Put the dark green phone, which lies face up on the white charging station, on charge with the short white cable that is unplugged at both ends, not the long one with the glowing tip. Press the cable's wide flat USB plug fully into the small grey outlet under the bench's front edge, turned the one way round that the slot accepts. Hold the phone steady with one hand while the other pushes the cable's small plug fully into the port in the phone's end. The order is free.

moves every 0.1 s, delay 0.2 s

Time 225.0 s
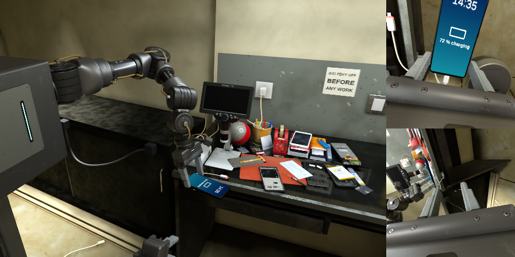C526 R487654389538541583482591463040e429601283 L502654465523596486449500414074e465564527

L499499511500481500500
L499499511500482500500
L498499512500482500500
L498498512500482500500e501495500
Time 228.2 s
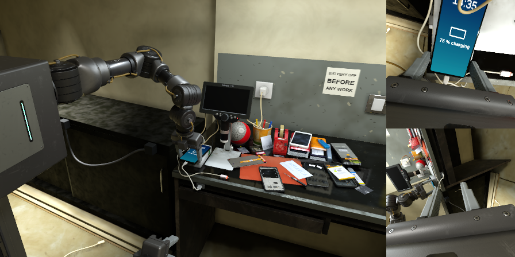C526 R487654389538541583482591463040e429601283 L499657507513596525588500453086e457564533

L499493499
L499485498
L498483495
Re500500500 L498486491501500500500e505494497
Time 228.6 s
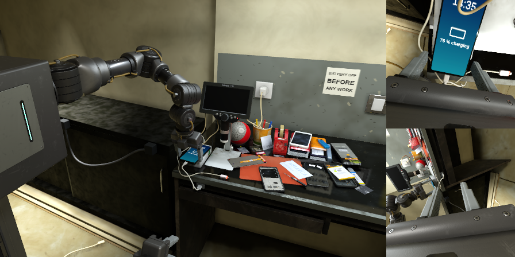C526 R487654390538541583482591463040e429601283 L498654506513596525588500453086e457564533

Re500500500 L498487489501500499500e509488494
Re500500500 L498487489501500499500e510484494
L496485486502500499500e514479489
L493479474504500498500e529469477
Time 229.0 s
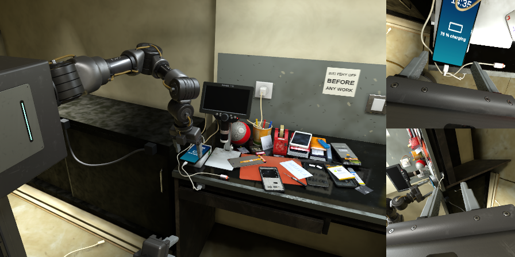C526 R487654389538541583482591463040e429601283 L497648502514596526588500453086e459560532

L491476466505500498500e539462464
L492479468505501499500e536465463
L494484476504501499500e527475468
L496492487
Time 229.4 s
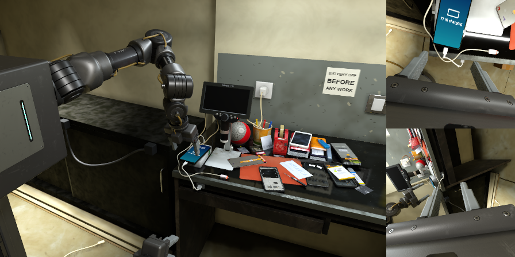C526 R487654389538541583482591463040e429601283 L494639490517593532588500452086e473545519

hold
hold
hold
hold
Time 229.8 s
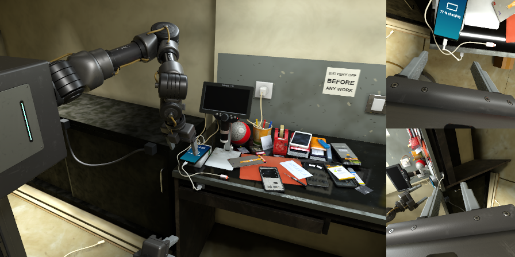C526 R487654390538541583482591463040e429601283 L493637487518593533588500452086e477542514

hold
L500500499
L500500499
hold
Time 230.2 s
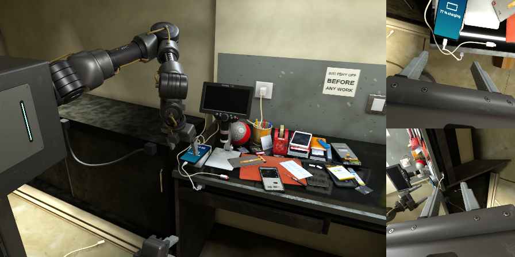C526 R487654389538541583482591463040e429601283 L493637487518593533588500452086e477542514

hold
hold
hold
hold
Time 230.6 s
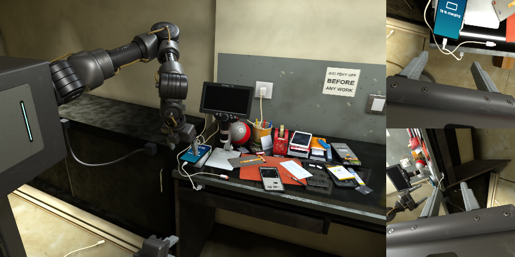C526 R487654389538541583482591463040e429601283 L493637486518593533588500452086e477542514

hold
hold
hold
hold
